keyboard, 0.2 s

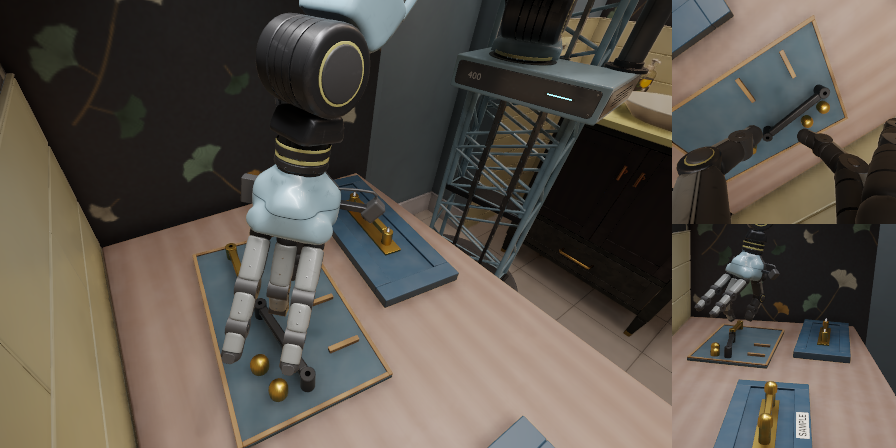R -49 352 310, -11 99 -12, -10 -14 -99, 47, tips 0 -42 176, 30 125 157, 0 28 178, -30 125 157. Base. Camera 461, 3 61 79, 100 -5 0

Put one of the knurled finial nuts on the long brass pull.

> a14 f13 s26 i3 q5 l2 x11 thumb 0 3 0
